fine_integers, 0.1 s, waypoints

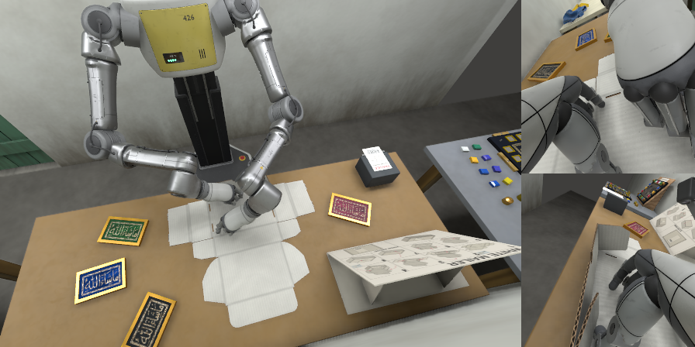R 564 46 20, -16 14 -98, 26 96 9, 39, tips 13 13 129, 16 89 129, 7 47 80, -10 44 71. L 673 42 14, -16 -3 -99, -25 97 1, 75, tips 9 11 132, 16 -113 133, 6 -47 80, -11 -44 71. Base. Camera 1035 53 877, -53 14 -83, 25 97 0
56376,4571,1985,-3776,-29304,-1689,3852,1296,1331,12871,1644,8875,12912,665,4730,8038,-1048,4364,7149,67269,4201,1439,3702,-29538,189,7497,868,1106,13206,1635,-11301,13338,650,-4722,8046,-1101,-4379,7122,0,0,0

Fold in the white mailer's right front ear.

56026,4694,1662,-3832,-29237,-1666,3814,1299,1396,12881,1649,8856,12904,666,4731,8048,-1047,4363,7159,67120,4201,586,3631,-29465,554,6062,960,485,13341,1642,-10342,13598,649,-4725,8003,-1099,-4383,7041,9,-2,2
